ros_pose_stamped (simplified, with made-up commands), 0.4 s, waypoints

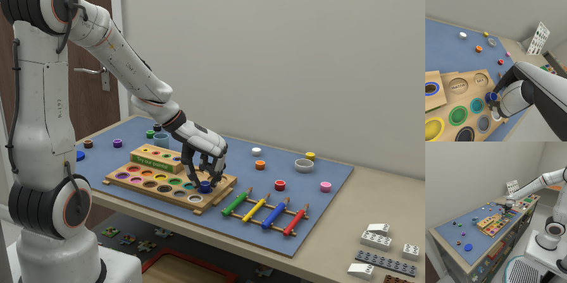R 513 -103 58, -1 0 -100, 53 -85 -1, 11, tips 21 45 176, 22 90 178, 9 64 89, -15 60 80, -31 60 72. Base. Camera -509 -580 677, 84 37 -41, 41 -91 1
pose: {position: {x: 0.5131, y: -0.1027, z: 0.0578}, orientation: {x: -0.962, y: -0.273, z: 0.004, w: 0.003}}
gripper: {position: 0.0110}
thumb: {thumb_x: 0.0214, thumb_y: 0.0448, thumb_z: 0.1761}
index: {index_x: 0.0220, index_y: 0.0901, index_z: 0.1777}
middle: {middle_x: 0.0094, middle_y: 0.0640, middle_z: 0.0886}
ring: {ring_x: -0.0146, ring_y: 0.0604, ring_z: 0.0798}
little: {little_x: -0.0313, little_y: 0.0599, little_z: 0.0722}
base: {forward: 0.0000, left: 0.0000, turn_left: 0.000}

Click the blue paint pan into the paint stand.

pose: {position: {x: 0.5125, y: -0.1028, z: 0.0543}, orientation: {x: -0.962, y: -0.273, z: 0.004, w: 0.003}}
gripper: {position: 0.0000}
thumb: {thumb_x: 0.0214, thumb_y: 0.0478, thumb_z: 0.1751}
index: {index_x: 0.0220, index_y: 0.0871, index_z: 0.1767}
middle: {middle_x: 0.0094, middle_y: 0.0634, middle_z: 0.0889}
ring: {ring_x: -0.0148, ring_y: 0.0605, ring_z: 0.0798}
little: {little_x: -0.0305, little_y: 0.0595, little_z: 0.0726}
base: {forward: 0.0001, left: 0.0000, turn_left: 0.000}
